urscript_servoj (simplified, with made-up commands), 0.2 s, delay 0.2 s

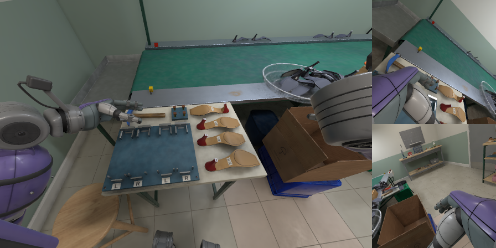R joints 1 147 25 144 78 -90 -139, 426 -315 280, 70 -25 -67, -41 -91 -9, 96, tips 15 -12 123, 21 106 124, 4 106 125, -13 107 122. L joints 22 36 26 144 65 -75 89, 427 202 244, 31 -88 -36, -81 -44 38, 96, tips 15 12 123, 24 -105 124, 6 -106 125, -10 -40 69. Torso joints 334. Base. Head 10 50. Camera 188 13 510, 63 11 -77, 17 -98 0
right: servoj([0.0249, 2.5605, 0.4444, 2.5104, 1.3554, -1.5761, -2.4199])
right: rq_move(0)
right: set_thumb([0.015, -0.012, 0.123])
right: set_index([0.021, 0.106, 0.124])
right: set_middle([0.004, 0.106, 0.125])
right: set_ring([-0.013, 0.107, 0.122])
left: servoj([0.3754, 0.6361, 0.4624, 2.5116, 1.1301, -1.3074, 1.5524])
left: rq_move(0)
left: set_thumb([0.015, 0.012, 0.123])
left: set_index([0.024, -0.105, 0.124])
left: set_middle([0.006, -0.106, 0.125])
left: set_ring([-0.010, -0.040, 0.069])
set_torso([0.334])
set_base([0.000, 0.000, 0.0000])
set_head([0.1735, 0.8732])

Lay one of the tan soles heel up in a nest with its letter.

right: servoj([0.0585, 2.4038, 0.4654, 2.4994, 1.3687, -1.5883, -2.4721])
left: servoj([0.4192, 0.6439, 0.3390, 2.4332, 0.9679, -1.2053, 1.4003])
left: rq_move(12)
left: set_thumb([0.015, 0.006, 0.124])
left: set_index([0.024, -0.100, 0.125])
left: set_middle([0.006, -0.102, 0.125])
left: set_ring([-0.010, -0.040, 0.067])
set_base([0.000, 0.000, 0.0002])
set_head([0.1723, 0.8732])
